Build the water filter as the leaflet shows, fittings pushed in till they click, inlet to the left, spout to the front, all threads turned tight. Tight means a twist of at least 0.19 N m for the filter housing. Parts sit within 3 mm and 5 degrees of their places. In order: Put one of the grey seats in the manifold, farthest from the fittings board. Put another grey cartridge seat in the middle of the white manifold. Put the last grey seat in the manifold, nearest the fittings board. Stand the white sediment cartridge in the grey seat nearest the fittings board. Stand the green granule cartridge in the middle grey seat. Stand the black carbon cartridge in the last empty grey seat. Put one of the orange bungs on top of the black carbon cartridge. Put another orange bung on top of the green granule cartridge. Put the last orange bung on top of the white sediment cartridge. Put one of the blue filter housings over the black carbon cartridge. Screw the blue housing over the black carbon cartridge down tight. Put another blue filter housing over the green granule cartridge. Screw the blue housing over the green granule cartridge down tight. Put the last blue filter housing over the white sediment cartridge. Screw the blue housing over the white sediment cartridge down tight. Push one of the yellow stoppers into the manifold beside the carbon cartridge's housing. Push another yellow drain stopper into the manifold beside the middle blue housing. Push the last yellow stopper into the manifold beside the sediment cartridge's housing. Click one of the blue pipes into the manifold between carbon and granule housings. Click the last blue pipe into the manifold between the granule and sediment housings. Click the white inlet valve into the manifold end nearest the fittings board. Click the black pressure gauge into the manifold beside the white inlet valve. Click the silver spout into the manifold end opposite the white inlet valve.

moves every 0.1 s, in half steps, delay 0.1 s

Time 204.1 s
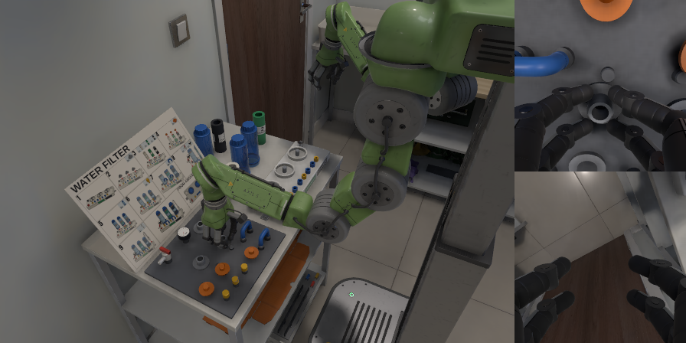C541 R552677571489598518414500449052t518466647i518534647m482534647r482466647e592644496 L463721430500600500450500413011t518513647i518486647m482486647r482514647e534668400

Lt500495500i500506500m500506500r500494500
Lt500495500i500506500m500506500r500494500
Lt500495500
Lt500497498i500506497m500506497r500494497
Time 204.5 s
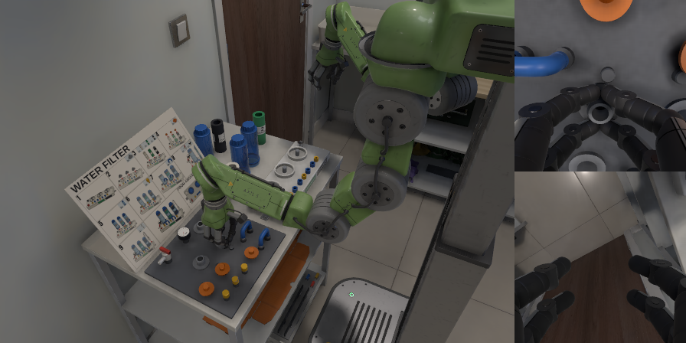C541 R552677571489598518414500449052t518466647i518534647m482534647r482466647e592644496 L463721430500600500450500413000t518507647i518492647m482493647r482508647e534668400

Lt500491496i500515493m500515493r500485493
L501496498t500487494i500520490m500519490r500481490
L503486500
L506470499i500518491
